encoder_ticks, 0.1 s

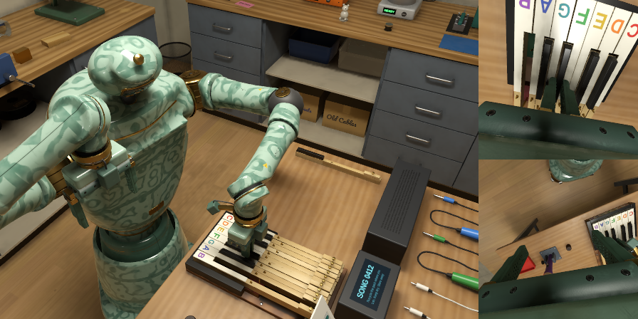R joints 142 54 -75 122 -104 147 -158, 345 -225 1106, 0 0 -100, 0 100 0, 110. L joints 118 11 -102 90 131 -96 116, 522 2 867, 0 0 -100, -18 98 0, 9. Torso joints 182. Base. Camera 903 -477 1707, -49 57 -66, 77 64 -1
3668,2660,1193,3440,859,3718,245,110,3393,2172,885,3067,3539,953,3366,9,182,0,0,2048

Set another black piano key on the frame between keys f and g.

3668,2660,1193,3440,859,3718,245,110,3392,2173,885,3068,3539,953,3366,19,182,0,0,2048
